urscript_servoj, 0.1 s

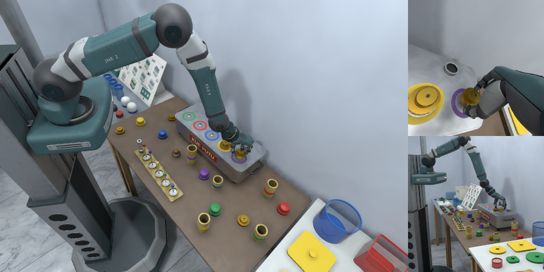R joints 3 59 102 -21 0, 642 -12 162, 4 0 -100, 100 -5 4, 27, tips 15 17 124, 15 73 125, 6 44 63. Torso joints 823. Camera 330 -589 900, 17 68 -72, 98 -18 6
servoj([0.0462, 1.0304, 1.7842, -0.3636, 0.0003])
rq_move(184)
set_thumb([0.015, 0.017, 0.124])
set_index([0.015, 0.073, 0.125])
set_middle([0.006, 0.044, 0.063])
set_torso([0.823])

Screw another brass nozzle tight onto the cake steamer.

servoj([0.0434, 1.0399, 1.7792, -0.3683, 0.0029])
rq_move(225)
set_thumb([0.016, 0.035, 0.121])
set_index([0.017, 0.057, 0.122])
set_middle([0.006, 0.045, 0.063])
